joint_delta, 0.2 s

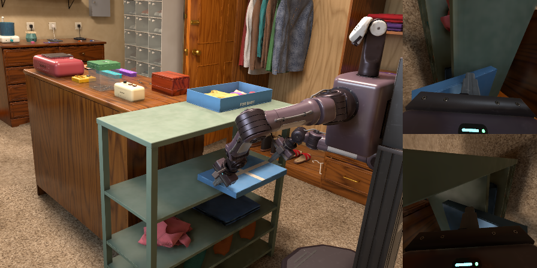R joints -12 4 -12 111 -2 -61 -77, 501 -131 617, 59 13 -80, -80 0 -60, 0. L joints 76 71 -117 110 -13 -26 16, 505 282 619, 59 -14 -79, 80 0 60, 0. Torso joints 548. Base. Camera -475 1421 1362, 65 -68 -33, -71 -70 5

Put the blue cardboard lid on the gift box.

R500499501500498500500500 L500501500498500503499500 B500500500
